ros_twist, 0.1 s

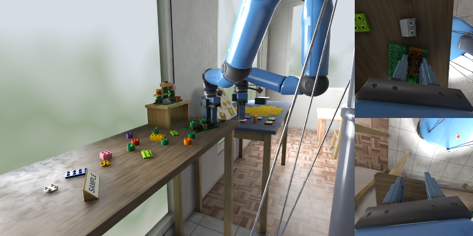R 361 -250 962, 1 0 -100, -51 86 0, 50. L 479 -149 947, 0 0 -100, -97 23 0, 30. Base. Camera -88 787 1198, 63 -75 -21, -77 -64 -4

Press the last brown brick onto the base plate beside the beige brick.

right_twist: {linear: {x: 0.000, y: 0.000, z: 0.000}, angular: {x: 0.00, y: 0.00, z: 0.00}}
right_gripper: {position: 0.050}
left_twist: {linear: {x: 0.001, y: 0.016, z: -0.014}, angular: {x: 0.00, y: 0.00, z: -0.05}}
left_gripper: {position: 0.000}
cmd_vel: {linear: {x: 0.000, y: 0.000}, angular: {z: 0.00}}
